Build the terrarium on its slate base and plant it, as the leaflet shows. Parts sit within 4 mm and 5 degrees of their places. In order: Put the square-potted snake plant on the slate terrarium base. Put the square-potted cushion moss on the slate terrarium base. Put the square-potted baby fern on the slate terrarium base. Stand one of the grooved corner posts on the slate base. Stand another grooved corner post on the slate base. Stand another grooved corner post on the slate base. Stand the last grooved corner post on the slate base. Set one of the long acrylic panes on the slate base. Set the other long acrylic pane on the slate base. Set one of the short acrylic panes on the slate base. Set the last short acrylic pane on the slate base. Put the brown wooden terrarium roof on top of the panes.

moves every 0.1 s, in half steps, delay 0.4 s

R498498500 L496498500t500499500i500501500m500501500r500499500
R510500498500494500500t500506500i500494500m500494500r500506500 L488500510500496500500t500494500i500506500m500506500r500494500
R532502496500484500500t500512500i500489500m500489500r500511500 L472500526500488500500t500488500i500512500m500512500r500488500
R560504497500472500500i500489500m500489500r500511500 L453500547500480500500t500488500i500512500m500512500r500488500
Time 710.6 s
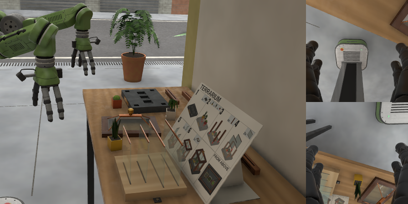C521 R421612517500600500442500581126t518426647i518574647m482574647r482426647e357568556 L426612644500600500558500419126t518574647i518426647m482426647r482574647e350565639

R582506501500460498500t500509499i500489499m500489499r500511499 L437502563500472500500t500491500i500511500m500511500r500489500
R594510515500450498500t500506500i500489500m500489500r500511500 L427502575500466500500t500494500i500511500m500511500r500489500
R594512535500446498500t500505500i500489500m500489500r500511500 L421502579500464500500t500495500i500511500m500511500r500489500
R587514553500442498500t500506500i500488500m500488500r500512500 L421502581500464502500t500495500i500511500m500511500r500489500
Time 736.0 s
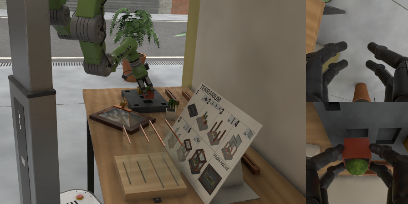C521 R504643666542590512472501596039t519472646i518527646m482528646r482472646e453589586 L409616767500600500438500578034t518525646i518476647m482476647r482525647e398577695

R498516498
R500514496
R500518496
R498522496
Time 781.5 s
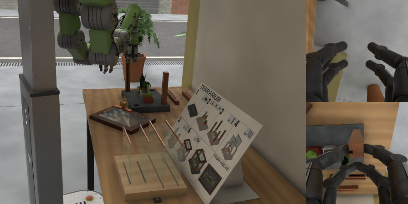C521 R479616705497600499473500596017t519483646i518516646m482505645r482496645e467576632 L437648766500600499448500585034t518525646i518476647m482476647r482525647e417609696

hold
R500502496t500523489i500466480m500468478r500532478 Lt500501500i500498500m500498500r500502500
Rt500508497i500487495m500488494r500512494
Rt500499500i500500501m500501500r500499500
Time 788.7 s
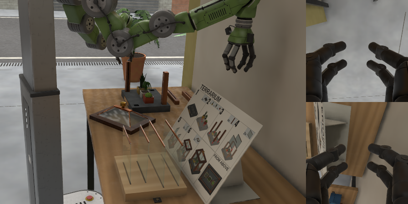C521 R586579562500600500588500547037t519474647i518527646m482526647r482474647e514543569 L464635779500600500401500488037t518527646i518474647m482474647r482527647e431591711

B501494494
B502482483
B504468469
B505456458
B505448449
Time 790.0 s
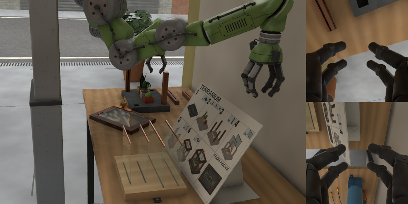C521 R589580492500600501597500526037t519474647i518527646m482526647r482474647e518543516 L519634731500600501401500511037t518527646i518474647m482474647r482527647e473591673

hold
hold
hold
hold
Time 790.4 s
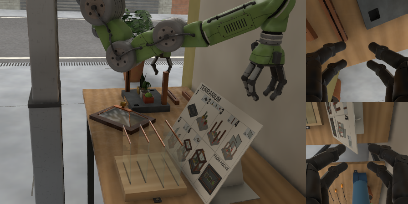C521 R587578490500600500597500524037t519474647i518527646m482526647r482474647e519543514 L522636730500600500401500512037t518527646i518474647m482474647r482527647e474591672

hold
hold
L506502504500490500500
L518502504500478500500
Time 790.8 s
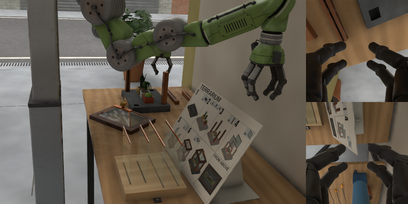C521 R587579488500600500597500524037t519474647i518527646m482526647r482474647e519543514 L523635729500600500401500513037t518527646i518474647m482474647r482527647e474591672

L530504504500466500500
L538508505500458500500
L536520504500460500500
L528532504502466498500
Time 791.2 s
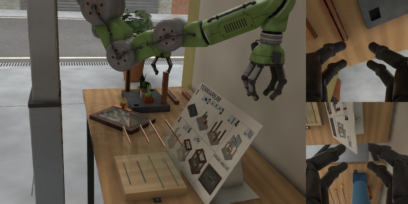C521 R587579489500600500597500524037t519474647i518527646m482526647r482474647e519543514 L524636729500600500400500508037t518527646i518474647m482474647r482527647e475590672

L512536502502480498500
L502532500
L498520500
L498506500500500498500
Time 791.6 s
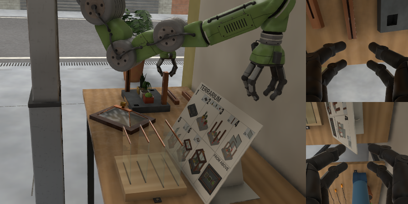C521 R587579489500600500597500524037t519474647i518527646m482526647r482474647e519543514 L531639731499600499402499481037t518527646i518474647m482474647r482527647e480586675

hold
L498498498
Rt500503500i500498500m500497500r500503500 L498502498
Rt500505500i500492500m500495500r500505500 L498516498
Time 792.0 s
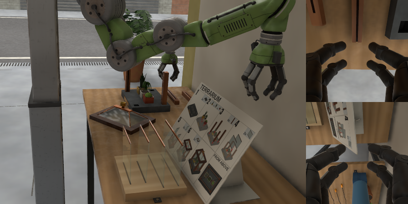C521 R587579489500600500597500524037t519474647i518527646m482526647r482474647e519543514 L532645731500600500403500475037t518527646i518474647m482474647r482527647e480587674

Rt500505500i500495500r500505500 L496532498
Rt500505500i500495500m500495500r500506500 L496548498
Rt500505500i500495500m500495500r500505500 L496554498
Rt500501500i500499500m500499500r500502500 L498550498
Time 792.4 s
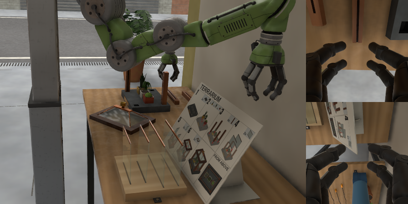C521 R587579489500600500597500524035t519475647i518526646m482525647r482475647e519543514 L532645731500600500403500475037t518527646i518474647m482474647r482527647e480587674

Rt500509497i500487496m500487496r500513495 L498540498
Rt500501500i500498500m500498500r500501500 L498532498
Rt500507498i500490497m500490497r500511497 L498524498
Rt500497502i500504502m500504502r500495502 L498512500
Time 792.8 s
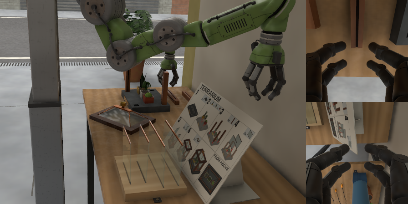C521 R587579489500600500597500524021t519482647i518519646m482519647r482482647e519543514 L532655731500600500403500475037t518527646i518474647m482474647r482527647e480587674

hold
hold
hold
Lt500495500i500505500m500505500r500495500
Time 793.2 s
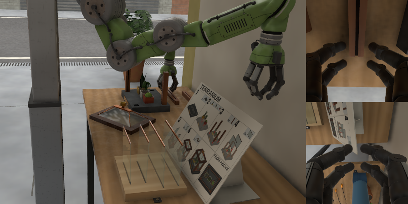C521 R587579489500600500597500524010t519487645i518512645m482512645r482489645e519543514 L532662730500600500403500475037t518527646i518474647m482474647r482527647e480587675

hold
Li500505500m500505500r500495500
Lt500495500i500506500m500506500r500495500
Li500505500m500505500r500495500
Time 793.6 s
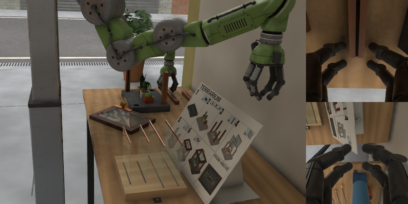C521 R587579489500600500597500524017t519483647i518517646m482517647r482483646e519543514 L532662731500600500403500475037t518527646i518474647m482474647r482527647e480587675

Lt500496500i500505500m500505500r500495500
Li500501500m500506500r500494500
Lt500501500m500506500r500495500
Lt500501500m500506500r500494500
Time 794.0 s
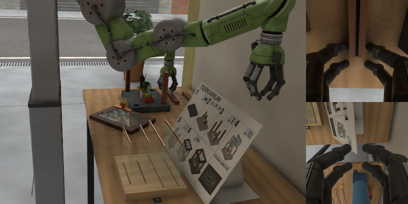C521 R587579489500600500597500524017t519483647i518517647m482517647r482483646e519543514 L532662731500600500403500475024t518520646i518480647m482480647r482521647e480587675

Lm500506500r500494500
Lm500506500r500494500
Lm500506500r500494500
Lm500505500r500494500
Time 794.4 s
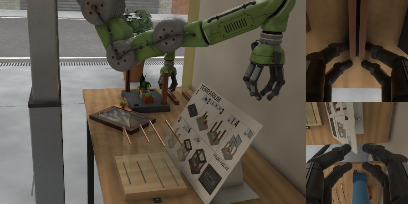C521 R587579489500600500597500524017t519483647i518517647m482517647r482483646e519543514 L532662731500600500403500475023t518519647i518481647m482487647r482514647e480587675

Lt500497499i500505498m500503498r500497498
Lt500493498i500510497m500508496r500493496
hold
L498486498i500509497r500493496
